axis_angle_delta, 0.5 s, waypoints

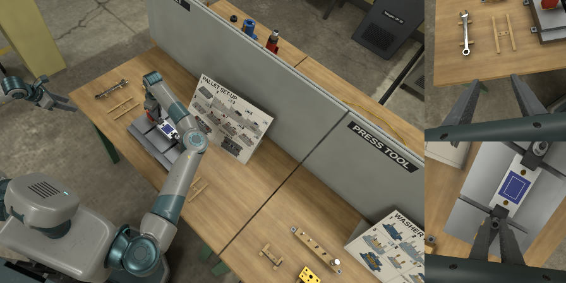R 702 38 117, 0 0 -100, -100 7 0, 16. L 553 416 181, 48 -22 -85, -42 -91 0, 60. Base. Camera 25 -387 1239, 50 9 -86, 34 -93 10

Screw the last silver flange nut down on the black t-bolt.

right position: 0.0 0.0 0.0; rotation: 0.00 -0.02 1.00 17.0; gripper: 2.8
left position: 0.0 0.0 0.0
base: 0.0 0.0 0.0
